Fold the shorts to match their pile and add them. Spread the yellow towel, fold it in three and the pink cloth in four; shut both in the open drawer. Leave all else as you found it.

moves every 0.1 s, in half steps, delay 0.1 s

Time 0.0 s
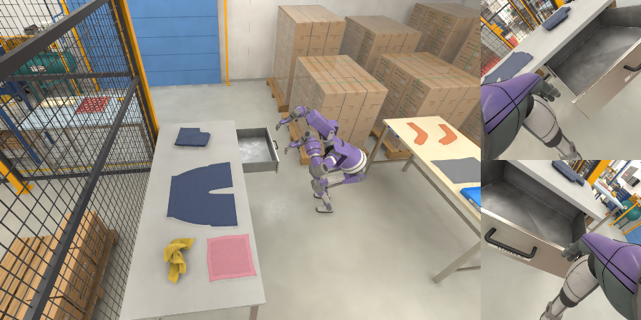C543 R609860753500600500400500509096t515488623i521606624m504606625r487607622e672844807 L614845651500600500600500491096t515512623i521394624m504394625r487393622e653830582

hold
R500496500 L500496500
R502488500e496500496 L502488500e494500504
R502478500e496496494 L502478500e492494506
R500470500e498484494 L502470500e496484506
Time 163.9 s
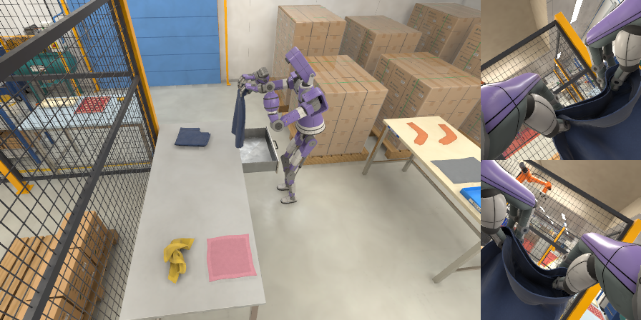C543 R503728709440576476429436471000t514538625i522552626m504551625r487547622e555762780 L506728682436576509576564490000t516464625i522449626m504451625r487453622e573774647

E415545
E401553
E408549
E434535
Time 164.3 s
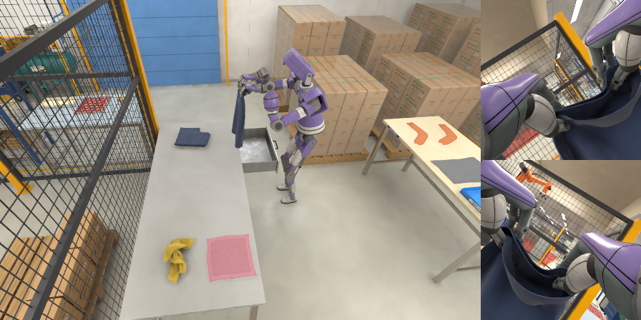C543 R503728709440576476429436471000t514538625i522552626m504551625r487547622e555762780 L506728682436576509576564490000t516464625i522449626m504451625r487453622e573774647

hold
hold
hold
hold
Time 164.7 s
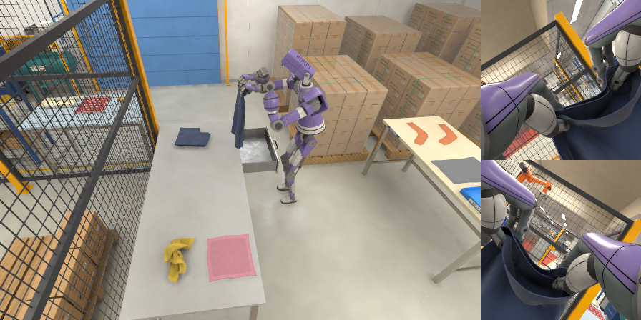C543 R503728709440576476429435471000t514538625i522552626m504551625r487547622e555762780 L506728682436576509576564490000t516464625i522449626m504451625r487453622e573774647

hold
hold
hold
hold
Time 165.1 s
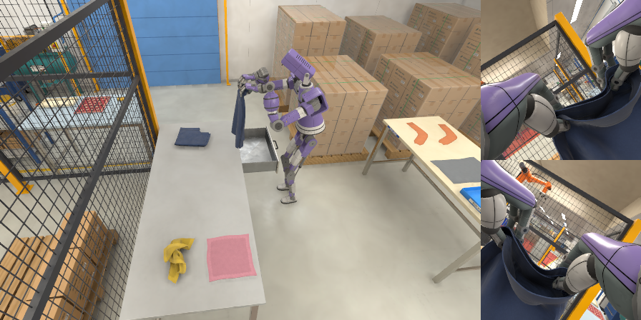C543 R503728709440576476429436471000t514538625i522552626m504551625r487547622e555762780 L506728682436576509576564490000t516464625i522449626m504451625r487453622e573774647

hold
hold
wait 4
B500499500
B500497500
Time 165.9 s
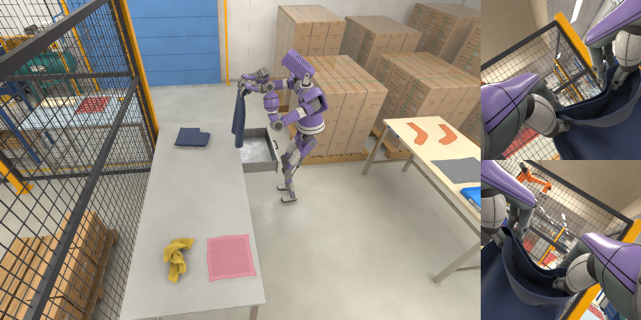C543 R503728709440576476429436471000t514538625i522552626m504551625r487547622e555762780 L506728682436576509576564490000t516464625i522449626m504451625r487453622e573774647

B500494500
B500491500
B500489500
B500488500
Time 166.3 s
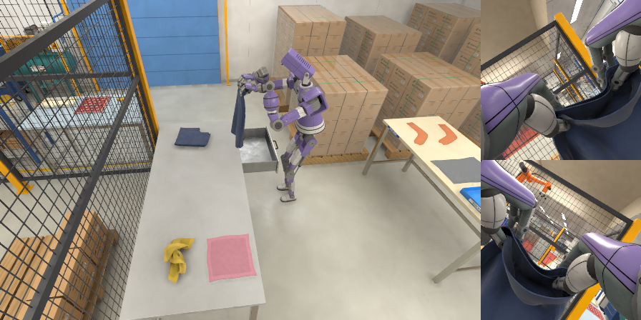C543 R503728712440576476429436471000t514538625i522552626m504551625r487547622e555762782 L506728684436576509576564490000t516464625i522449626m504451625r487453622e573774650

B500486500
B500484500
B500482500
B501480500
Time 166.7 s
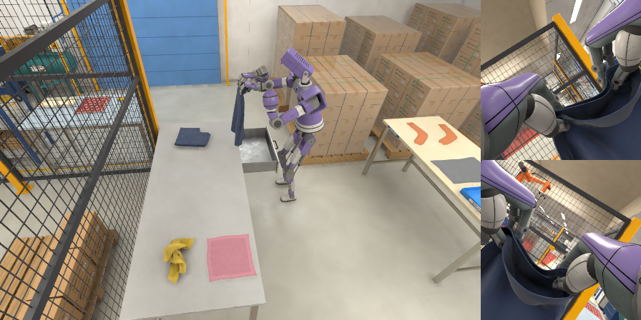C543 R502728717440576476429436471000t514538625i522552626m504551625r487547622e554762788 L505728690436576509576564490000t516464625i522449626m504451625r487453622e572774656

B501478500
B500476500
B500475500
B500473500
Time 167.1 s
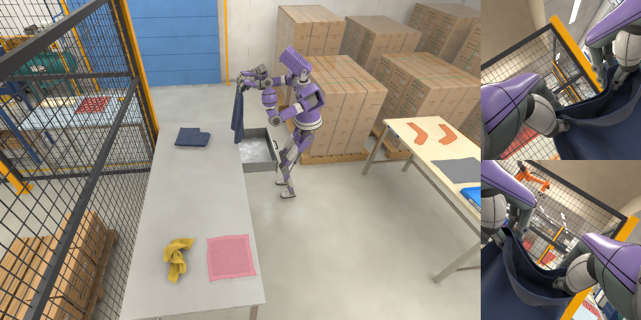C543 R500728727440576476429436471000t514538625i522552626m504551625r487547622e553762797 L504728700436577509576564490000t516464625i522449626m504451625r487453622e571774665

B500472500
B500470499
B500468499
B501467500
